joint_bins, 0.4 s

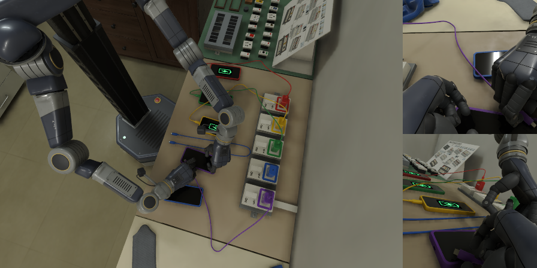R joints 42 51 -80 42 129 -72 -88, 526 -145 12, -12 55 -83, 39 79 47, 9, tips 18 30 106, 18 64 107, 6 44 74, -10 40 66, -21 39 59. L joints -13 59 -21 29 49 -68 -17, 588 -93 52, -41 -20 -89, -71 68 18, 11, tips 17 -29 106, 18 -65 108, 7 -44 74, -10 -41 66, -21 -39 59. Torso joints 580. Base. Camera 727 -267 920, -24 27 -93, 81 59 -4

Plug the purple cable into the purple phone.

130 128 127 132 127 129 130 9 127 133 128 128 125 129 128 128 128 128 128 128 128 128 128 128 128 128 129 128 128 128 29 128 128 128 128 128 128 128 128 128 128 128 128 128 128 128 128 128 128 128
